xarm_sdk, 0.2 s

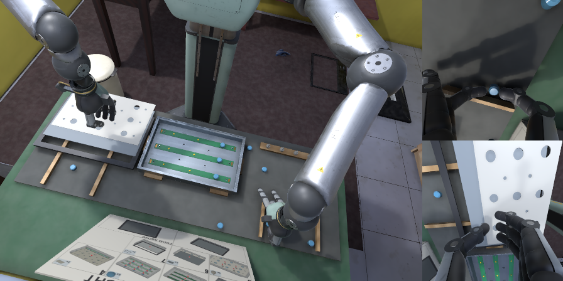R 450 -242 947, 1 0 -100, -100 0 -1, 10, tips 0 -15 145, 23 13 146, 0 13 146, -23 13 146. L 620 347 852, -6 0 -100, 98 21 -5, 19, tips 0 20 129, 23 -98 133, 0 -17 131, -23 -102 129. Base. Camera 791 114 1608, -48 -1 -88, -21 97 11
right.set_servo_cartesian([450.0, -241.8, 946.6, -179.6, 0.2, -90.2])
right.set_gripper_position(66)
right.move_thumb(0.0, -14.5, 144.8)
right.move_index(23.0, 13.0, 146.4)
right.move_middle(0.0, 13.0, 146.3)
right.move_ring(-23.0, 13.1, 146.4)
left.set_servo_cartesian([620.2, 346.9, 852.2, -176.9, -1.0, 102.3])
left.set_gripper_position(131)
left.move_thumb(0.0, 19.9, 129.0)
left.move_index(23.0, -97.9, 133.2)
left.move_middle(0.0, -17.3, 130.8)
left.move_ring(-23.0, -102.3, 129.5)
base.move(0.0, 0.0, 0.0)

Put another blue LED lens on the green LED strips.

right.set_servo_cartesian([449.8, -241.7, 946.9, -179.6, 0.2, -90.2])
right.set_gripper_position(70)
right.move_thumb(0.0, -15.5, 145.4)
right.move_index(23.0, 13.6, 146.5)
right.move_middle(0.0, 13.7, 146.5)
right.move_ring(-23.0, 13.7, 146.5)
left.set_servo_cartesian([620.5, 346.4, 853.6, -180.0, -0.6, 102.4])
left.set_gripper_position(82)
left.move_thumb(0.0, 17.0, 128.9)
left.move_index(23.0, -102.5, 128.6)
left.move_middle(0.0, -12.3, 130.8)
left.move_ring(-23.0, -103.0, 128.8)
base.move(0.1, 0.0, 0.0)
